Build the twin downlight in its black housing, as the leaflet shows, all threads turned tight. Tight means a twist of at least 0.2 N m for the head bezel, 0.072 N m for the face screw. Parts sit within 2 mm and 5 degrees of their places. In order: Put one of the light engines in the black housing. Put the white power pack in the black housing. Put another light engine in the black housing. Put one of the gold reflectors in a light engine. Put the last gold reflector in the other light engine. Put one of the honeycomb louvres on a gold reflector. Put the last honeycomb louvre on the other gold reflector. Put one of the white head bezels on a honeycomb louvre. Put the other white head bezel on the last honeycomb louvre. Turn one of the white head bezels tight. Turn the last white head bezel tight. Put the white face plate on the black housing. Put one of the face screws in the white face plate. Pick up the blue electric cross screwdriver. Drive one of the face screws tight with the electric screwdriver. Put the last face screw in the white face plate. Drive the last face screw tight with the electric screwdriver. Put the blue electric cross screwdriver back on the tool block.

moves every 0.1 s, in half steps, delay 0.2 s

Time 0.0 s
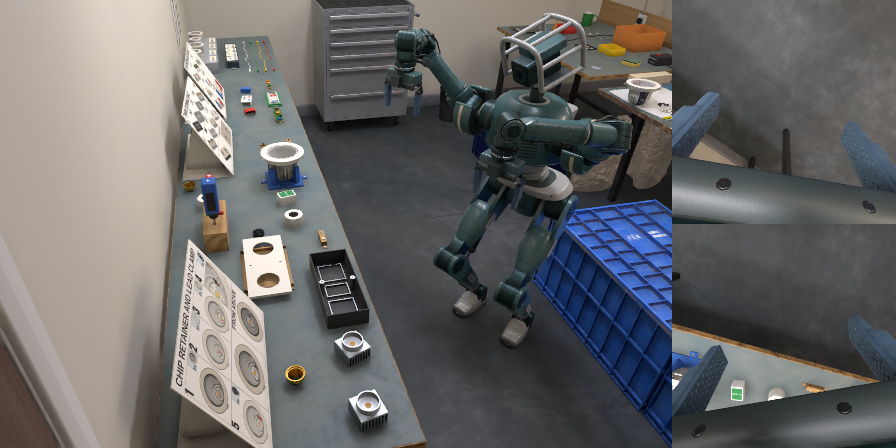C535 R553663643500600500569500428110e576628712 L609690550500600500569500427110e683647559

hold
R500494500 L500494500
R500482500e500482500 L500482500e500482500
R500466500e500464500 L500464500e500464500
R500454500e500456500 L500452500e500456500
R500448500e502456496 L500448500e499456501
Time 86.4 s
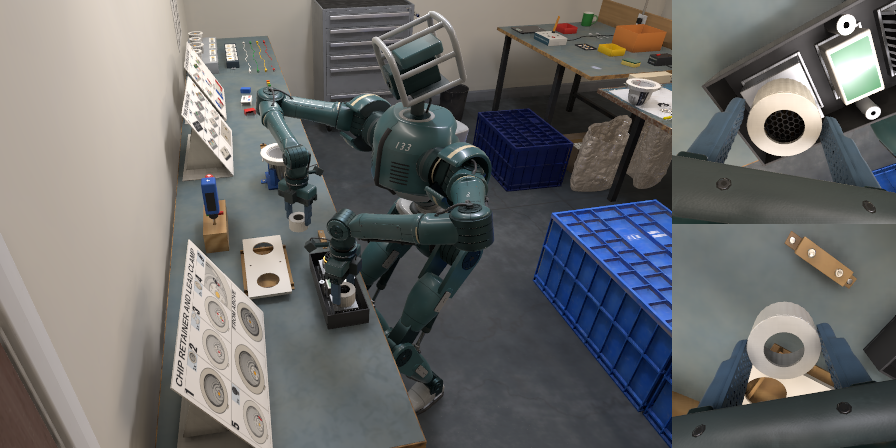C535 R471723572500600500584500446058e446655642 L504727495501600501536499593069e569653464

L499500501499384501500
L500500500500382500500e497494503
L500500500500382500500
L500498500499384499500
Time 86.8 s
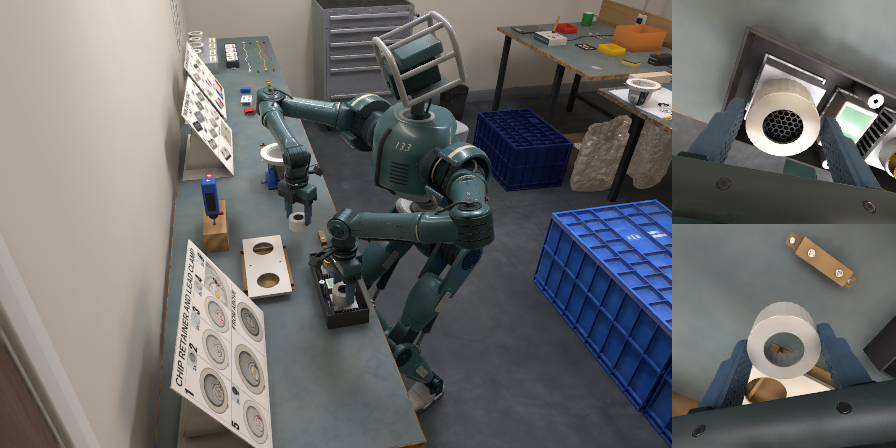C535 R471723572500600500584500446058e446655642 L504727495500600500451500587069e569652464

L500500500499388499500e496488504
L500500500497404500500
L500500500500430500485
L500500500500488500500
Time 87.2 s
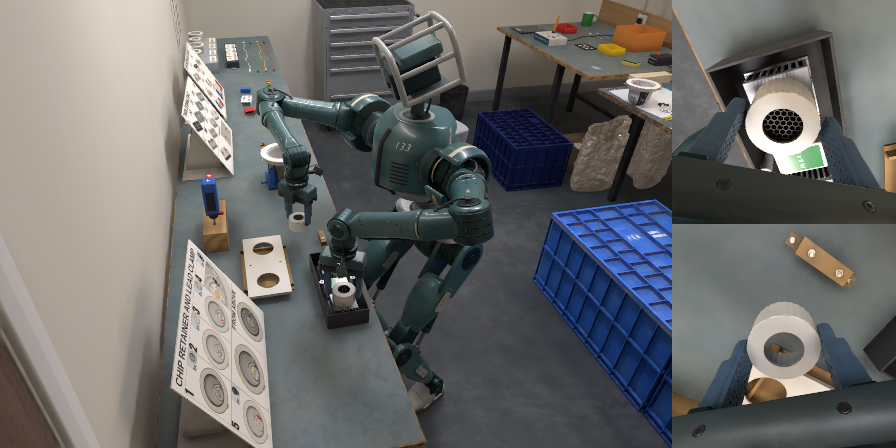C535 R471723572500600500584500446058e446655642 L503727495500600500402500519069e569650465

L500500500500546500500
L499500501500586500500
L500502500500608500500e497504500
L500502500501616501500
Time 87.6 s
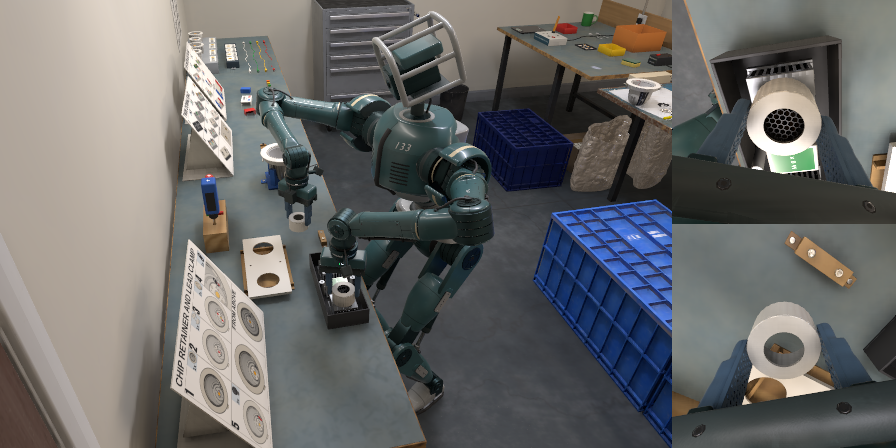C535 R471723572500600500584500446058e446655642 L504727495501600500403501524060e569650465

L500502500503618500500
L500502500501618499500e499506499
L500502500500616500500
L499502501500616500500
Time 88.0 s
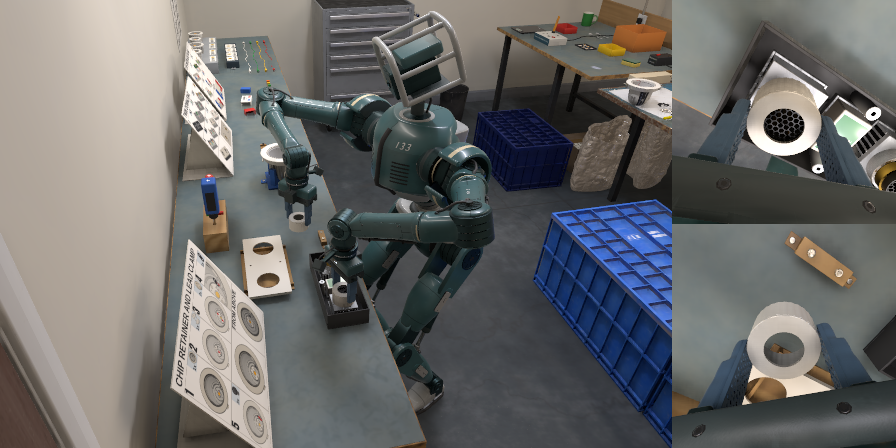C535 R471723572500600500584500446058e446655642 L504727495501600500457500590060e569652464

L499502501501618499500e497504500
L499502501503618500500
L500502500503616500500
L500502500501616501500e500504500
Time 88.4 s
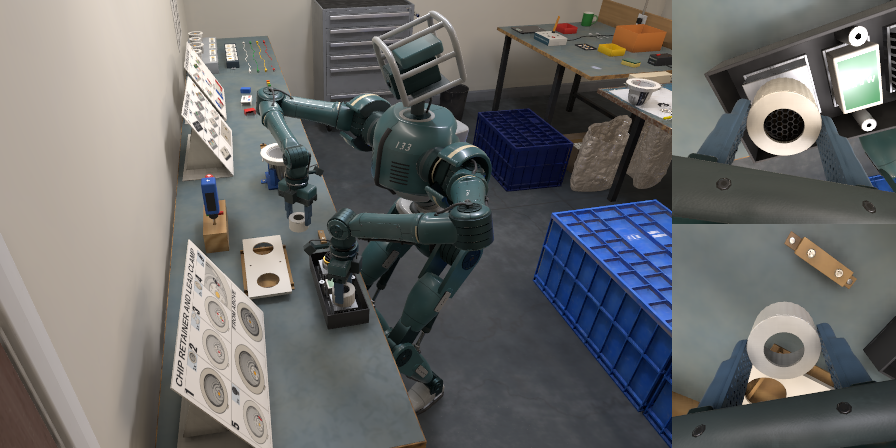C535 R471723572500600500584500446058e446655642 L504727495501600500543500590060e569653464

L500502500503618500500
L499502501501618499500
L500502500501616499500e497506500
L500502500501618499500
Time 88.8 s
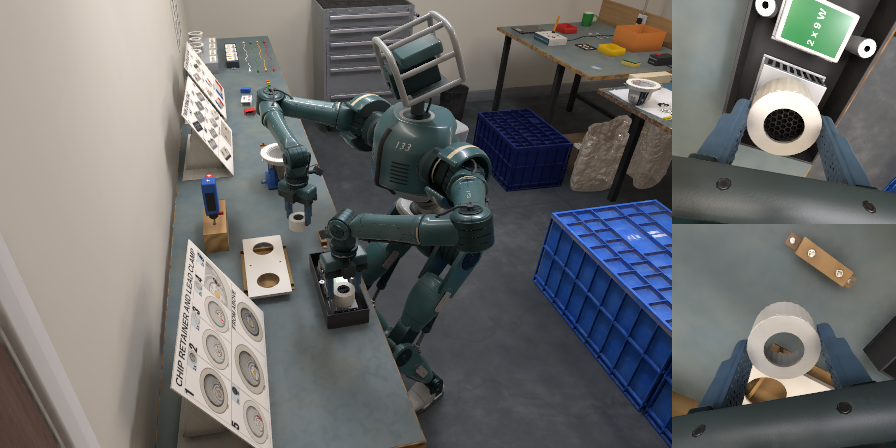C535 R471723572500600500584500446058e446655642 L504727495500600500597500523060e570654464

L500502500500618500500e500502500
L500502500500616500500
L500502500501616499500
L500502500501618499500e497502500
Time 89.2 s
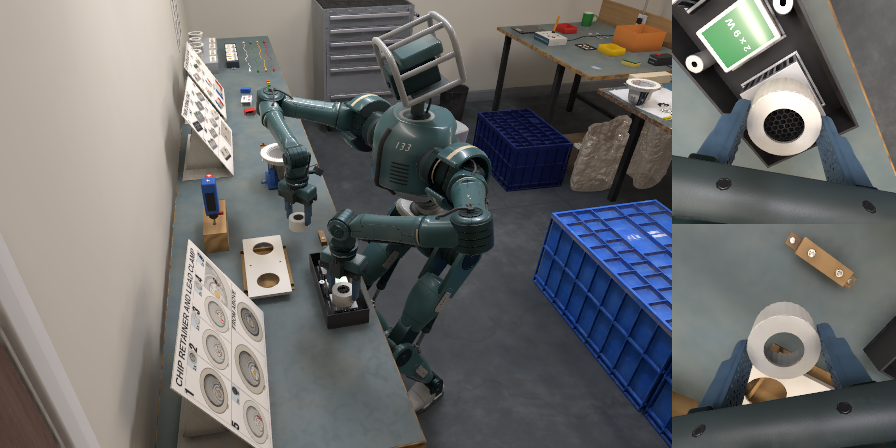C535 R471723572500600500584500446058e446655642 L504727495500600500579500439060e570655464

L500502500500614500500
L500502500500598500500
L500502500500574500500
L500502500500542500500
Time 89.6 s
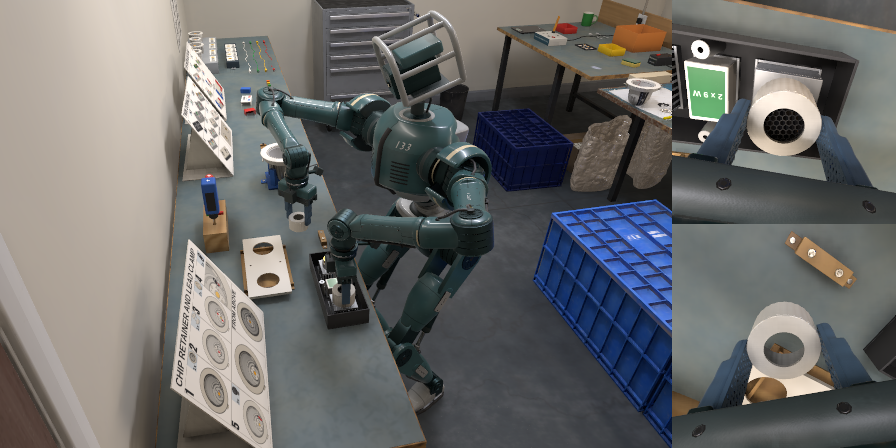C535 R471723572500600500584500446058e446655642 L504727495500600500505500400060e570656463

hold
hold
hold
L500500500500470500510
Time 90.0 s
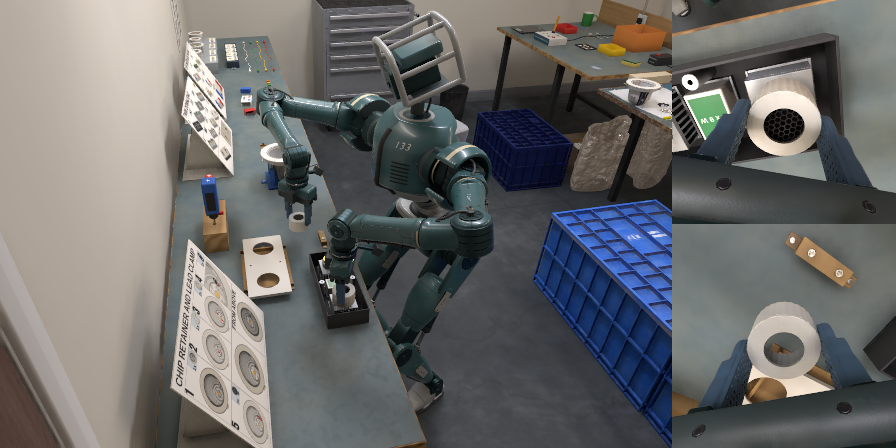C535 R471723572500600500584500446058e446655642 L504727495500600500479500402060e570657463

L500500500500438500509e497492503
L500500500500410500500
L500500500500392500500
L500500500500384500500e499494501
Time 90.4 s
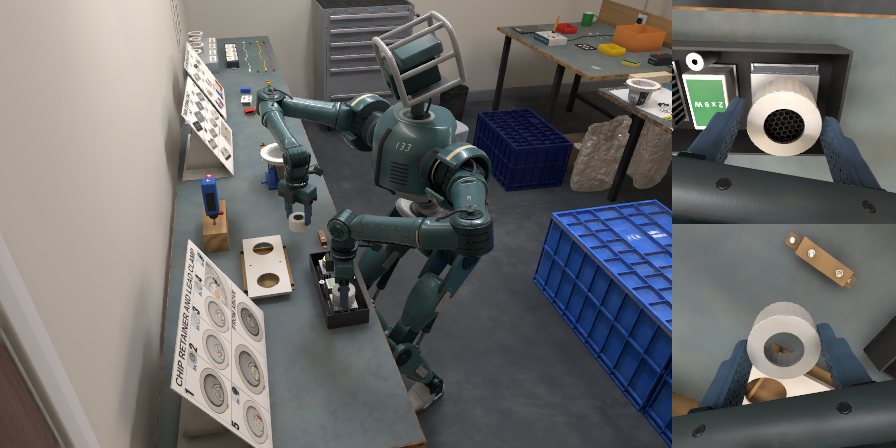C535 R471723572500600500584500446058e446655642 L504727495501600500510500401069e570656463

L499500499499384499500
L497498500499384499500
L500500500500382500500
L501500501499382501500e501492501
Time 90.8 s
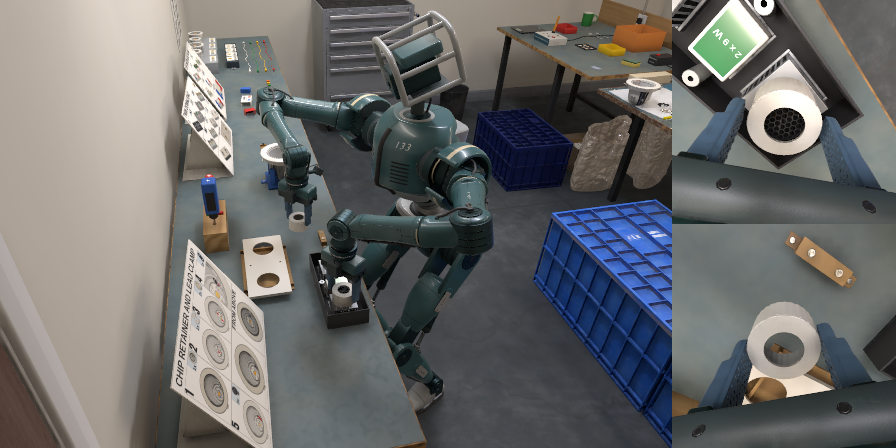C535 R471723572500600500584500446058e446655642 L503727495501600500583499444069e569655464

L501500501499384501500
L500500500500384500500
L499500499499384499500e500494500
L500500500499384499500
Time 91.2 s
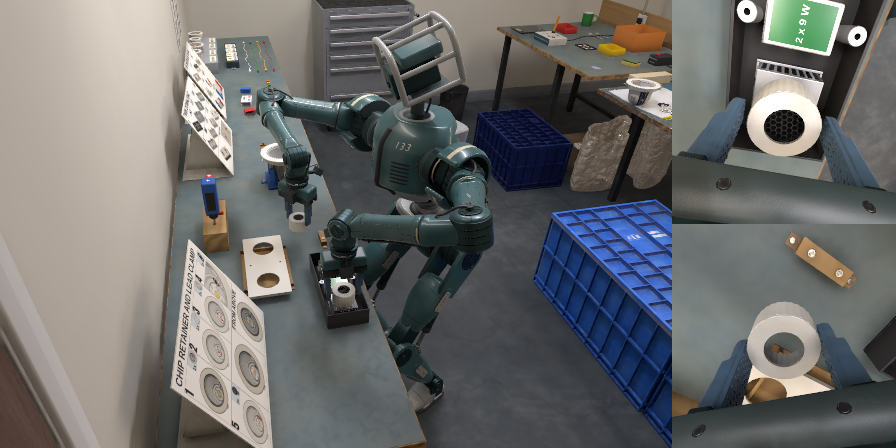C535 R471723572500600500584500446058e446655642 L504727495500600500596500529069e570654464

L500500500499382501500e501490501
L500500500499382501500
L500498500500384500500
L500500500500384500500
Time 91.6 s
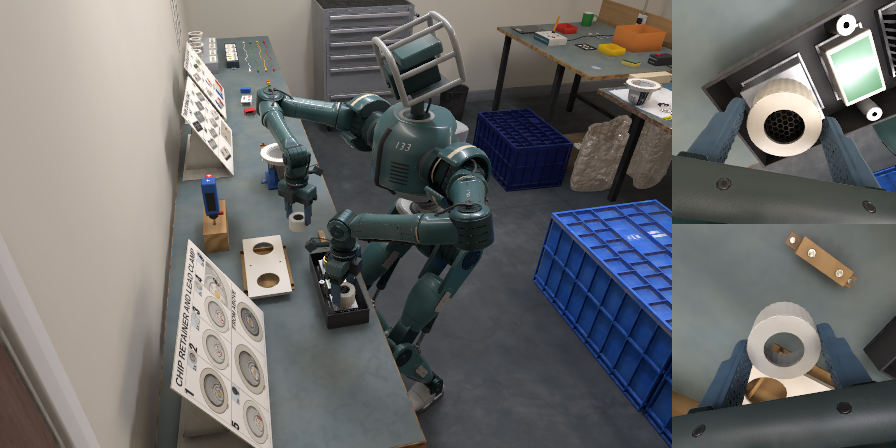C535 R471723572500600500584500446058e446655642 L504727495500600500537500593069e569653464

L500500500499382499500e497490503
L500500500499382499500
L500500500500384500500
L500500500500384500500e497492503
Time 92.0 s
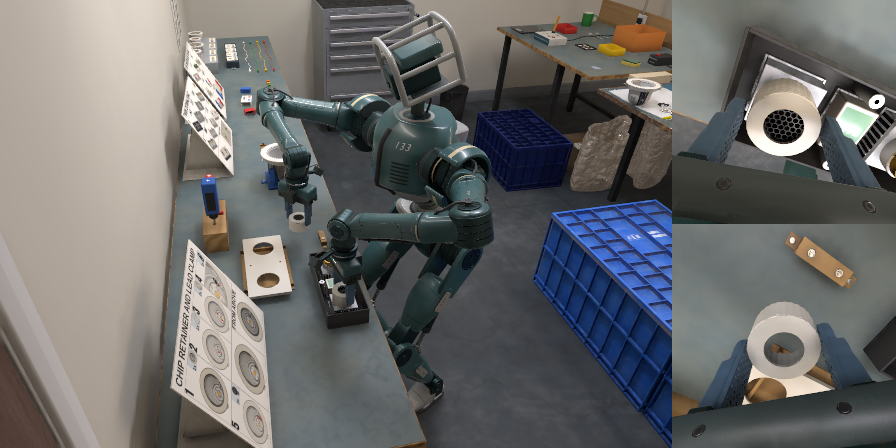C535 R471723572500600500584500446058e446655642 L503727495501600500451500587069e569652464

L500500500499386499500
L500498500497404500500
L500500500500432500484
L500500500500488500500
